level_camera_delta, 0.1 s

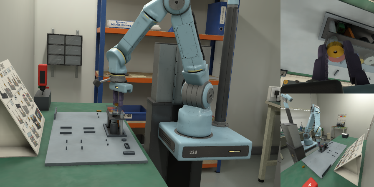R -84 269 1254, 0 100 0, 68 0 -74, 23. Base. Camera 383, 1 18 98, 100 -6 0

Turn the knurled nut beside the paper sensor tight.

R502501499500515500477 B500500500
